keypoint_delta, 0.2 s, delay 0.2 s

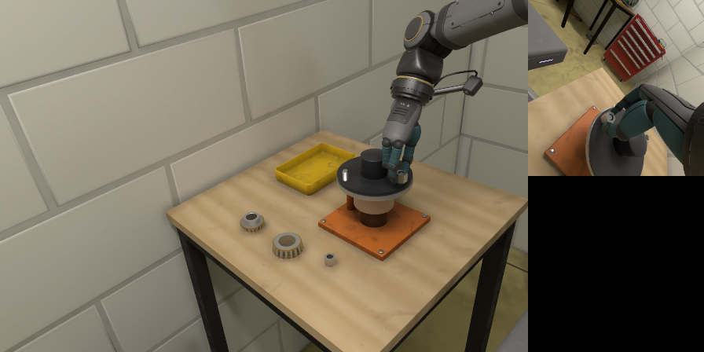R 176 375 593, 1 100 1, -68 1 -73, 11, tips 14 22 104, 13 55 105, 5 37 54. Base. Camera 504, -6 51 86, 99 12 0

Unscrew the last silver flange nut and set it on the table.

R503500502514500467486499527t499500501m500500507 B500500500
